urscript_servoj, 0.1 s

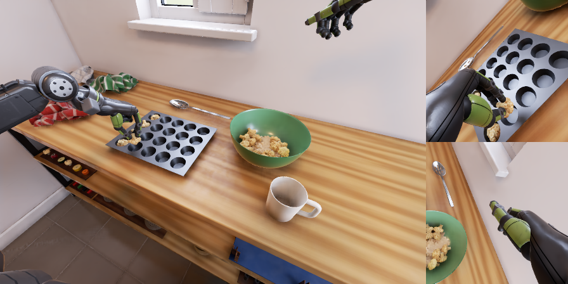R joints 121 17 -88 40 103 -83 -3, 622 -136 335, 0 -1 -100, 87 49 -1, 0, tips 64 96 80, 23 81 105, 5 84 111, -13 78 105, -32 69 91. L joints 107 85 -97 107 97 -62 -3, 450 381 84, -1 -2 -100, -90 43 0, 6, tips 14 -35 125, 24 -56 126, 7 -55 126, -10 -43 56, -22 -42 51. Torso joints 281. Base. Head 15 42. Camera 102 24 437, 72 19 -67, 26 -97 0
servoj([2.1182, 0.3021, -1.5314, 0.6944, 1.8050, -1.4573, -0.0524]) # right
rq_move(255) # right
set_thumb([0.064, 0.096, 0.080]) # right
set_index([0.023, 0.081, 0.105]) # right
set_middle([0.005, 0.084, 0.111]) # right
set_ring([-0.013, 0.078, 0.105]) # right
set_little([-0.032, 0.069, 0.091]) # right
servoj([1.8762, 1.4791, -1.6982, 1.8711, 1.6939, -1.0854, -0.0471]) # left
rq_move(240) # left
set_thumb([0.014, -0.035, 0.125]) # left
set_index([0.024, -0.056, 0.126]) # left
set_middle([0.007, -0.055, 0.126]) # left
set_ring([-0.010, -0.043, 0.056]) # left
set_little([-0.022, -0.042, 0.051]) # left
set_torso([0.281])
set_base([0.000, 0.000, 0.0000])
set_head([0.2613, 0.7337])

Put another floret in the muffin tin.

servoj([2.1176, 0.3019, -1.5315, 0.6927, 1.8049, -1.4572, -0.0540]) # right
set_thumb([0.064, 0.095, 0.079]) # right
set_ring([-0.013, 0.079, 0.105]) # right
servoj([1.8522, 1.5126, -1.7066, 1.8735, 1.6608, -1.0570, -0.0434]) # left
rq_move(255) # left
set_thumb([0.015, -0.043, 0.122]) # left
set_index([0.022, -0.049, 0.123]) # left
set_middle([0.006, -0.051, 0.125]) # left
set_head([0.2588, 0.7336])
